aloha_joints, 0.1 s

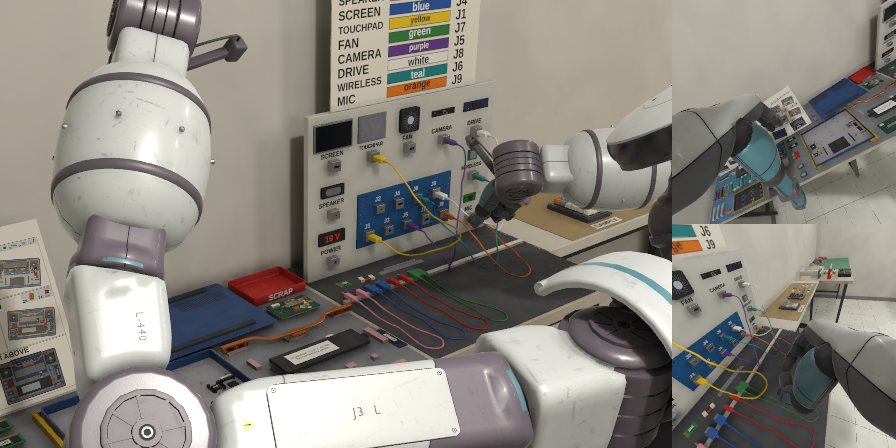R joints 115 61 -85 118 39 -100 149, 774 -358 191, 58 8 -81, 11 -99 -2, 0, tips 24 44 133, 27 69 135, 9 54 93. L joints 129 77 -55 110 86 -98 30, 608 461 482, 0 0 -100, -100 0 0, 119, tips 21 14 152, 30 -130 154, 6 -130 154. Torso joints 380. Base. Camera -397 959 887, 72 -58 -38, -63 -78 1
[2.253, 1.352, -0.965, 1.918, 1.507, -1.706, 0.530, 1.00, 0.021, 0.014, 0.152, 0.030, -0.130, 0.154, 0.006, -0.130, 0.154, 2.000, 1.062, -1.477, 2.057, 0.678, -1.743, 2.593, 0.00, 0.024, 0.044, 0.133, 0.027, 0.069, 0.135, 0.009, 0.054, 0.093, 0.380, 0.000, 0.000, 0.000]

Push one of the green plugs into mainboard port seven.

[2.252, 1.352, -0.966, 1.918, 1.506, -1.706, 0.530, 1.00, 0.021, 0.014, 0.152, 0.030, -0.130, 0.154, 0.006, -0.130, 0.154, 1.929, 1.107, -1.507, 2.083, 0.614, -1.664, 2.606, 0.00, 0.024, 0.048, 0.133, 0.027, 0.065, 0.135, 0.009, 0.054, 0.093, 0.381, 0.000, 0.000, 0.000]
